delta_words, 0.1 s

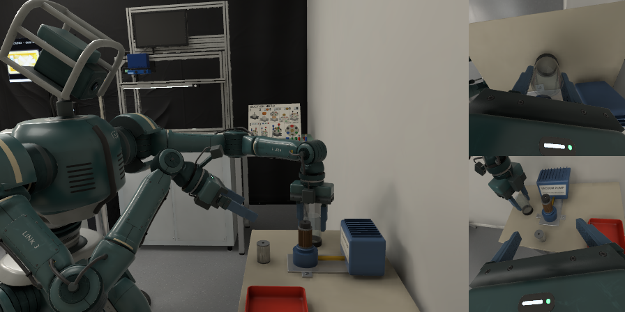R 12 289 823, 80 57 18, 22 1 -98, 110. L 200 401 970, 0 100 0, 90 0 -44, 52. Base. Camera 457, -1 20 98, 100 4 0

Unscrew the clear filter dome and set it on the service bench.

R right 0 L down 2 tipaway 0 open 14 B500500500
